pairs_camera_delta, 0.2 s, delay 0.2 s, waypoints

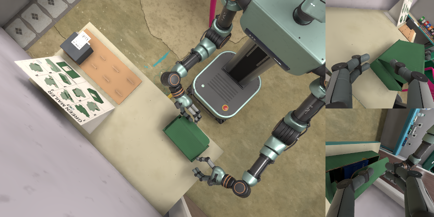R 148 53 1338, 48 78 39, 59 4 -81, 25, tips 0 -22 146, 12 20 146, -12 21 147. L 171 275 1357, -74 -33 58, 13 -92 -36, 45, tips 0 32 146, 12 -31 147, -12 -30 147. Base. Camera 2337, 0 -13 -99

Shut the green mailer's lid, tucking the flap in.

R: position x=+0 y=+0 z=+0 rotation rx=+0.3 ry=+0.1 rz=-0.2 grip=+2 thumb thumb_x=+0 thumb_y=-1 thumb_z=+0 index index_x=+0 index_y=-1 index_z=+1 middle middle_x=+0 middle_y=+0 middle_z=+0 | L: position x=-77 y=-52 z=+9 rotation rx=+4.6 ry=+4.1 rz=+0.5 grip=+1 thumb thumb_x=+0 thumb_y=+0 thumb_z=+0 index index_x=+0 index_y=+0 index_z=+0 middle middle_x=+0 middle_y=-1 middle_z=+0 | base forward=+0 left=+0 turn_left=+0.0
